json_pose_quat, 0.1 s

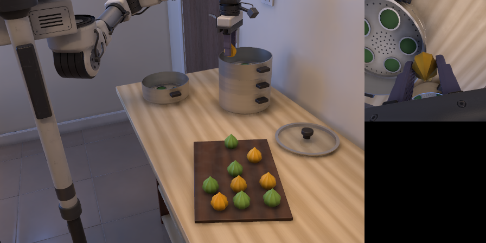R 738 5 234, 0 -1 -100, -80 -60 1, 32. Base. Camera 94 -1033 644, 35 80 -48, 90 -43 -6
{"arm": {"position": [0.738, 0.005, 0.234], "rotation": [0.005, 0.894, -0.449, 0.001], "gripper": 0.032}, "base": [0.000, 0.000, 0.000]}

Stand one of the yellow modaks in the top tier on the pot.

{"arm": {"position": [0.770, 0.055, 0.232], "rotation": [0.001, 0.892, -0.452, 0.002], "gripper": 0.030}}
